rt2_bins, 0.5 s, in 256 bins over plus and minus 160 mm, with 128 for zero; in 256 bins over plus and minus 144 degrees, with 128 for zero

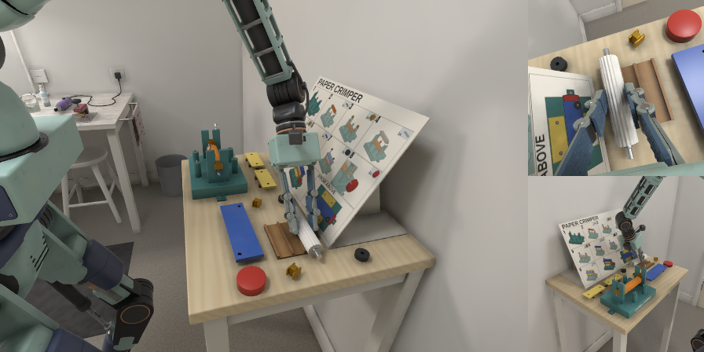R 539 -76 37, 0 -54 -84, -100 1 0, 29. Base. Camera 329 -490 399, 25 84 -49, 96 -27 2

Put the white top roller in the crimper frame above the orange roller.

0 120 150 178 144 118 94 211 128 128 128
